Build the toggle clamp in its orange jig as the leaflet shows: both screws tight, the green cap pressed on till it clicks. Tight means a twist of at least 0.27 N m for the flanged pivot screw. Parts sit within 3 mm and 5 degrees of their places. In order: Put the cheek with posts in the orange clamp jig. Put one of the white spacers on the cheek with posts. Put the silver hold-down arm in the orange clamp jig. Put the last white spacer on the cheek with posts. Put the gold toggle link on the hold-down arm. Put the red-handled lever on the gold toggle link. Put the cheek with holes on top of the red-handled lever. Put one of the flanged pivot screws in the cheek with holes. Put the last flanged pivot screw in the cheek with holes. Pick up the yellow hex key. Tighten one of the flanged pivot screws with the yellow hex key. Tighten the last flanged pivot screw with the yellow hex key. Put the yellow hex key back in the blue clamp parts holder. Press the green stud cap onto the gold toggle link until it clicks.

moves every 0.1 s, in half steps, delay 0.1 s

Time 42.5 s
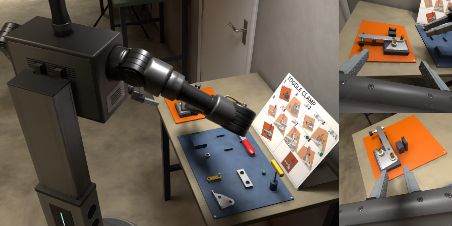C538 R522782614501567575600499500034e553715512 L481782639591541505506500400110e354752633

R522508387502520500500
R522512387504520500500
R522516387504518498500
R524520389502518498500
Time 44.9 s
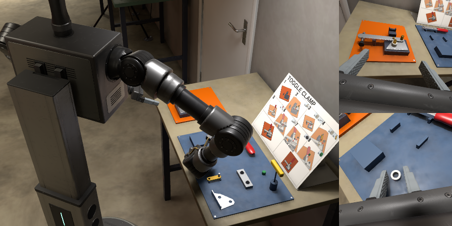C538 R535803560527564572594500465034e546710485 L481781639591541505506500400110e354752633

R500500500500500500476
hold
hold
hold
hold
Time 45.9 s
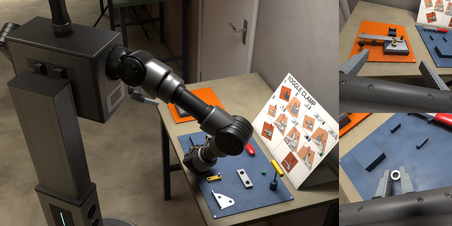C538 R535801560527564572594500465019e547709485 L481781639591541505506500400110e354752633

R485454563500488500500
R482456585500486500500
R479462599500484500500
R478466607500484500500
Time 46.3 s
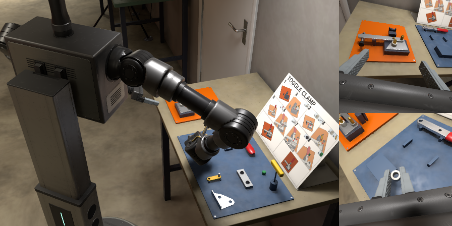C538 R533792572522564574596500472019e550705489 L481781639591541505506500400110e354752633

R478472609500484500500
R476476607500482502500
R478478609500482502500
R478482609500484500500
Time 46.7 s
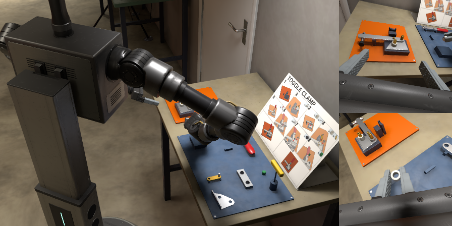C538 R528786595513564576599500484019e552709497 L481781639591541505506500400110e354752633

R476486609500484500500
R476490611500484500500
R478496609500484502500
R479504599500486502500
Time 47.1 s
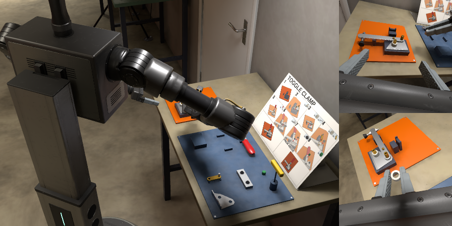C538 R523783618504563577600499495019e552718511 L481781639591541505506500400110e354752633

R482510583500488500500e493526574
R486518557500490500500e492520556
R492522533500492500500e490516533
R495516512
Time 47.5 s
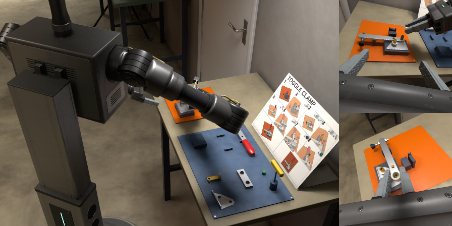C538 R519786636496563577600500505019e550724526 L481782640591541505506500400110e354752633

hold
hold
hold
R500504500
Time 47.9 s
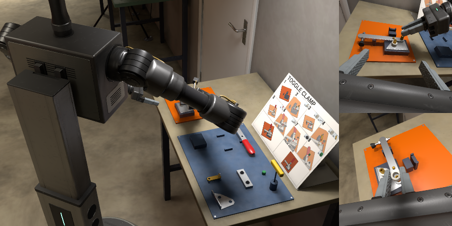C538 R519788637495563577600500506019e549725528 L481781639591541505506500400110e354752633

R502508500
R500510500
R500512500
R500514500
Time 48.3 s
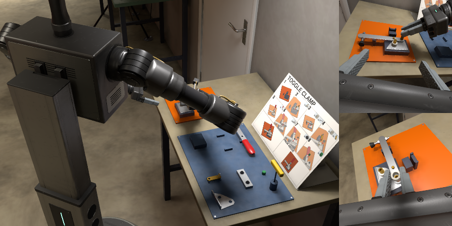C538 R519789638495563577600500506019e549726528 L481781639591541505506500400110e354752633

R500518500
R500518500
R500516500
R500510500
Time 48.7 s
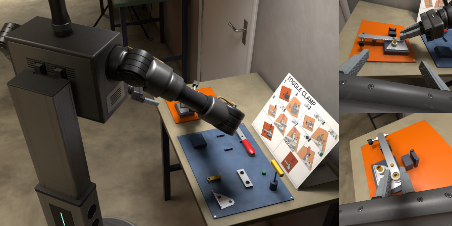C538 R519792638495563577600500506019e547728528 L481781639591541505506500400110e354752633

hold
hold
hold
R500498500500500500514
R500498500500500500510
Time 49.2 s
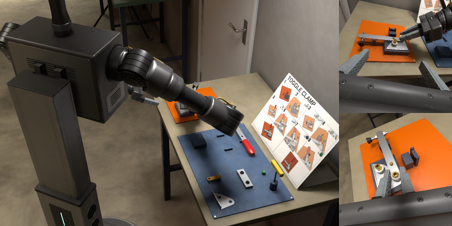C538 R519794638495563577600500506019e547728528 L481781639591541505506500400110e354752633

hold
hold
hold
hold
R500492496
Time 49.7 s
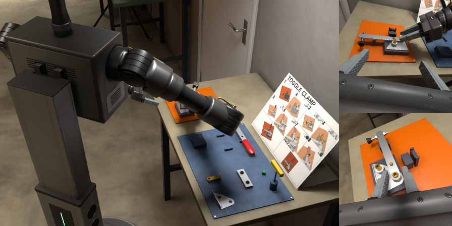C538 R519794638495563577600500506029e547728528 L481781639591541505506500400110e354752633

R501478492
R501472480
R504476466502502500500
R510482443500504500500
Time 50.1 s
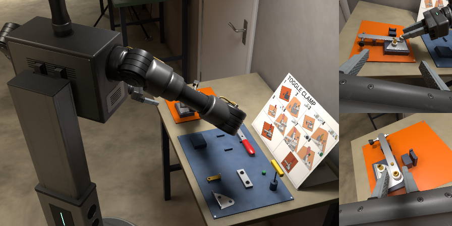C538 R519789635495563577600500506029e549726526 L481782639591541505506500400110e354752633

R516488421500504500500
R521490403500504500500
R522494393500506500500
R522496389502506500491
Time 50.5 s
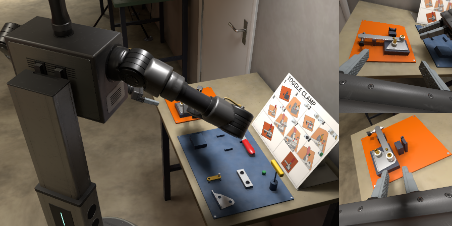C538 R523787617498563577600500503029e552718513 L481782639591541505506500400110e354752633

R522498387502506500500
R524498389500506500500
R524500391500506500500
R524502389500506500500
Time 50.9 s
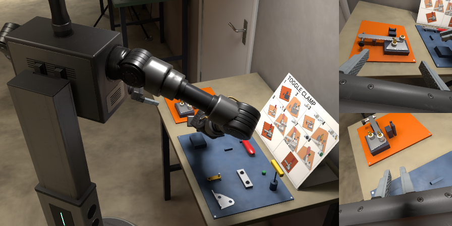C538 R528786594501563577600500498020e554706498 L481781639591541505506500400110e354752633

R524502389500506500500
R526502388500506498500
R524504387502506498500
R524506389502506500500
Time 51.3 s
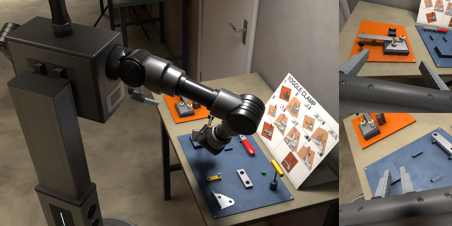C538 R533786570505563577600500494020e555693490 L481781639591541505506500400110e354752633

R524508387500506500500
R526508390500508500500
R526510390500508498500
R524512393500506498500
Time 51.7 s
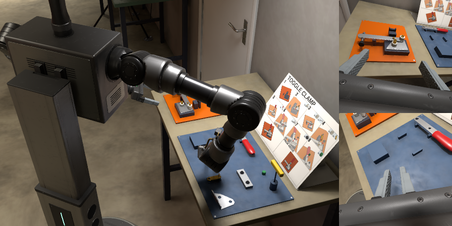C538 R539787547508563577599500489020e555686487 L481781639591541505506500400110e354752633

R521514401500506500500
R518514423
R512516449500504500500
R508514471
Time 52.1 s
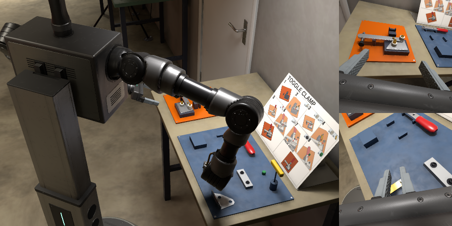C538 R543790528511563577599500486020e553688484 L481781639591541505506500400110e354752633

hold
R500502498
hold
hold
hold
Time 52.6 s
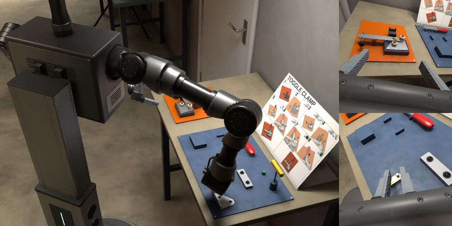C538 R544792526512563577599500485020e552690483 L481781639591541505506500400110e354752633

hold
R502500500
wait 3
R500510504
R499522508502498498500
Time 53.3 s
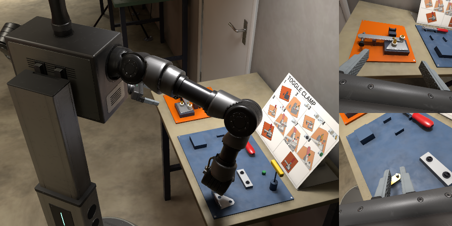C538 R544792526512563577599500485020e552690483 L481781639591541505506500400110e354752633

R499528510
R501528510
R501522508
R502518506
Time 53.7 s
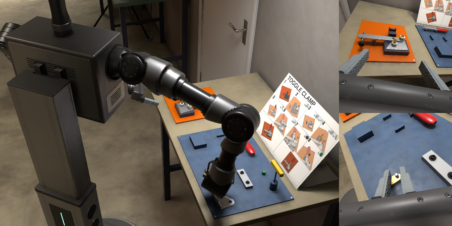C538 R544797528511562577599499486020e550695482 L481781639591541505506500400110e354752633

R500510504
hold
hold
R500500500500500500480
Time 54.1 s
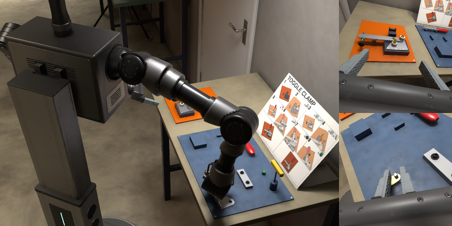C538 R544799529512562577599499486020e549697481 L481781639591541505506500400110e354752633

hold
hold
hold
R498490502
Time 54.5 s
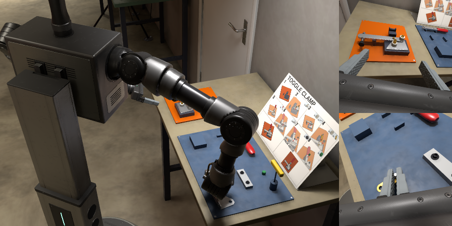C538 R544799529511562577599499486007e549697482 L481781639591541505506500400110e354752633

R498476506
R497466520
R493464544
R491466570
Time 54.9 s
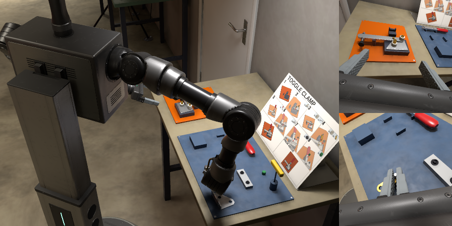C538 R544794531512562577599499486006e551693483 L481781639591541505506500400110e354752633

R488470589
R485474601
R485478603
R484480605500500502500
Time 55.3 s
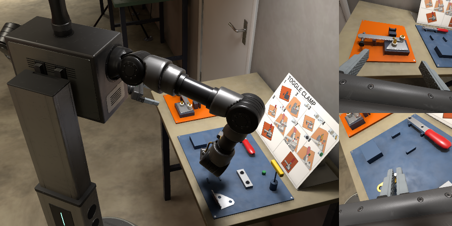C538 R541789551512562577599499485006e554688486 L481782639591541505506500400110e354752633

R484482605
R484484607
R484486605
R484488605
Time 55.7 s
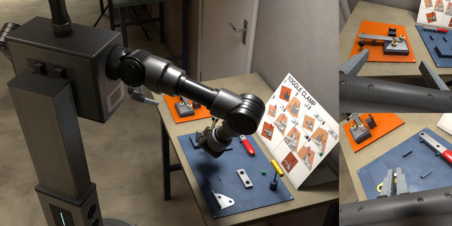C538 R538785573512562577599500485006e555692489 L481781639591541505506500400110e354752633

R484490605e502546534
R484490607
R484490609500500500500
R484494607
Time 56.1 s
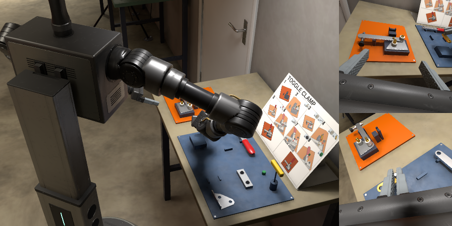C538 R535783596512562577599500485006e555702496 L481781639591541505506500400110e354752633

R484496605
R484496605
R484498607
R486502605
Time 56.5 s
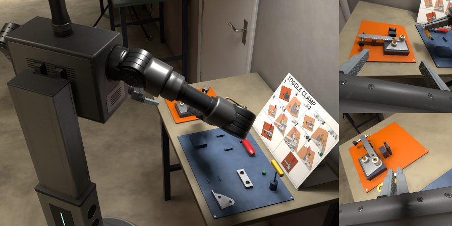C538 R531783618512562577599500485006e553715509 L481781639591541505506500400110e354752633

R484504607
R485506601
R488512587
R489516569
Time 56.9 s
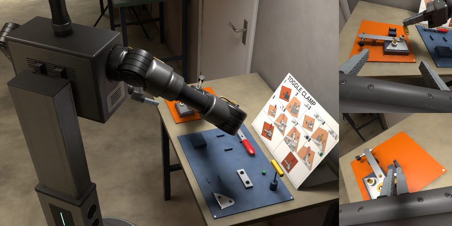C538 R528784640512562577599500485006e549725526 L481782639591541505506500400110e354752633

R493520544
R497516520
R498508506
hold
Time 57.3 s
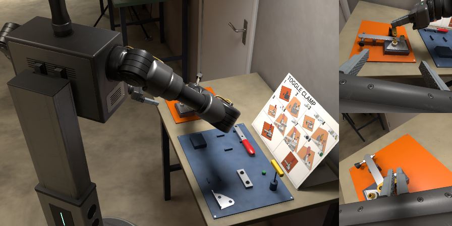C538 R527788649512562577599500485006e545730536 L481782639591541505506500400110e354752633

hold
hold
R500504500500502500500
R502510500
R500512500
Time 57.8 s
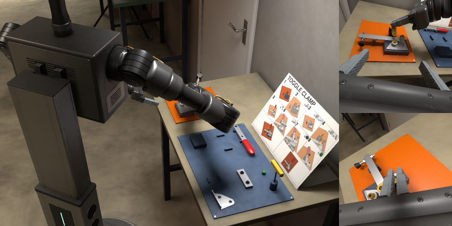C538 R527788648512562577599500485006e545731536 L481781639591541505506500400110e354752633

R500510500
R500510500
R500508500
R498508500
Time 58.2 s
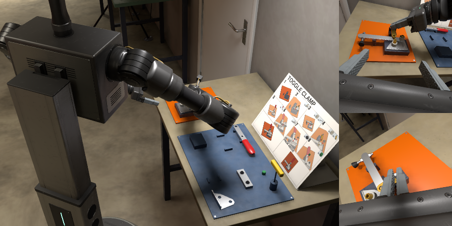C538 R527791649512562577599500485006e544732536 L481781639591541505506500400110e354752633

R500508500
R500506500
hold
hold
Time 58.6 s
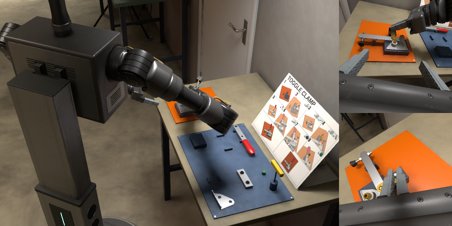C538 R527792649512562577599500484006e543733536 L481781639591541505506500400110e354752633

R500500500500500500514
R500500500500500500511
hold
hold
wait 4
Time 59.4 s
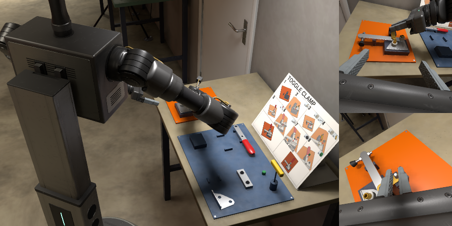C538 R527792649512562577599500484017e543733536 L481781639591541505506500400110e354752633

R498492496
R499476490
R499470486498502500500
R503476486494506502500
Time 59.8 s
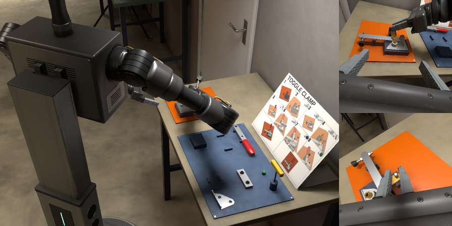C538 R527790648512562577599500485017e544732535 L481782639591541505506500400110e354752633

R509486483488512503500
R518492477482518505500
R522496470477522506500
R526498466475526506500
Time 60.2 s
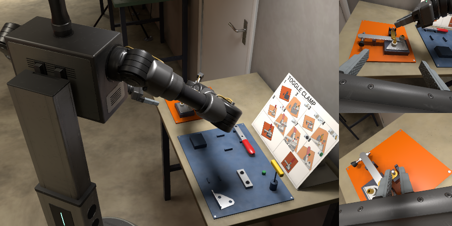C538 R529787644517569571597500477017e546729535 L481781639591541505506500400110e354752633

R529500462475530508500
R531500462477532510500
R531502462477532510500
R531502462477534510500
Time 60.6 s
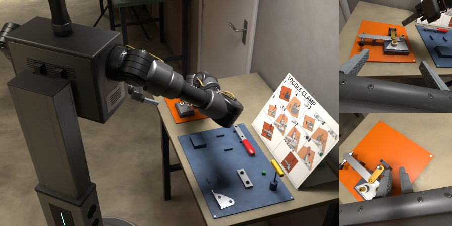C538 R535786636525580554590501457017e548726539 L481781639591541505506500400110e354752633

R529502462479534513517
R527502464483534513500e507478541
R527504464483536513500e517462539
R527504464485536513500e517456537
